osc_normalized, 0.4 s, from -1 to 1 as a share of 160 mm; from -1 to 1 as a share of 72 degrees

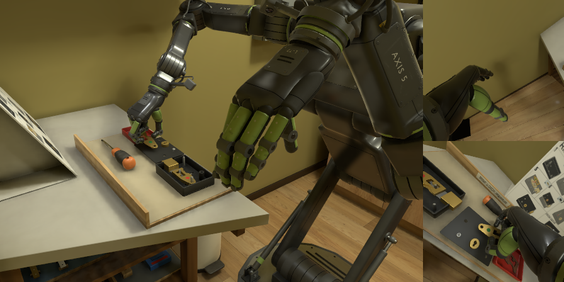R 448 -312 36, 1 0 -100, 99 15 1, 15, tips 17 26 107, 17 66 108, 6 45 63, -10 42 56, -22 42 51. L 558 224 265, 0 0 -100, -100 0 0, 96, tips 15 12 123, 21 -106 124, 4 -106 125, -13 -107 122, -28 -104 102. Base. Camera 833 482 470, -55 -71 -44, -80 60 2

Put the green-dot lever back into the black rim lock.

[0.003, 0.002, 0.046, 0.000, 0.000, 0.000, 1.00, 0.000, 0.000, 0.000, 0.000, 0.000, 0.000, 0.000, 0.000, 0.000, 0.000, 0.000, 0.000, 0.000, 0.000, 0.000, 0.000, 0.000, 0.000, 0.000, 0.000, 0.000, -1.00, 0.000, 0.000, 0.000, 0.000, 0.000, 0.000, 0.000, 0.000, 0.000, 0.000, 0.000, 0.000, 0.000, 0.000, 0.000, 0.000, 0.000, 0.000]
